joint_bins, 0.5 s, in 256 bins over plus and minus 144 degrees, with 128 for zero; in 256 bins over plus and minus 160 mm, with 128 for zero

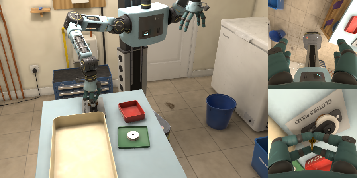R joints 14 108 -40 99 105 -63 -132, 349 -547 73, 0 0 -100, -63 78 0, 0, tips 19 -6 108, 19 8 108, -19 6 108, -19 -8 108. L joints 142 -3 -125 52 -29 100 -46, 475 2 421, 0 0 -100, 0 -100 0, 112, tips 19 66 131, 19 -66 131, -19 -66 131, -19 66 131. Torso joints 669. Base. Camera 1460 -1008 859, -72 47 -52, 54 84 0

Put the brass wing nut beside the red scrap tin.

129 130 129 131 129 126 132 0 128 128 128 128 128 128 128 128 128 128 128 128 128 128 128 128 128 128 128 255 128 128 128 128 128 128 128 128 128 128 128 128 128 128 128 128
